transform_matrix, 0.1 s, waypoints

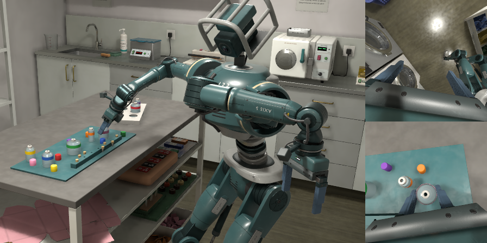R 424 -467 50, 40 -30 -86, -59 -81 1, 47. L 164 571 203, 0 0 -100, 0 -100 0, 110. Base. Camera 817 1320 706, -38 -87 -32, -92 39 4
right matrix: 0.700 -0.591 0.401 0.424 -0.507 -0.807 -0.304 -0.467 0.503 0.010 -0.864 0.050; gripper: 0.047
left matrix: 1.000 0.000 0.000 0.164 0.000 -1.000 0.000 0.571 0.000 0.000 -1.000 0.203; gripper: 0.110
base: 0.000 0.000 0.000

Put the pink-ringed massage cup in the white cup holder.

right matrix: 0.702 -0.588 0.401 0.423 -0.503 -0.808 -0.306 -0.467 0.504 0.013 -0.863 0.092; gripper: 0.034
base: 0.000 0.001 0.001
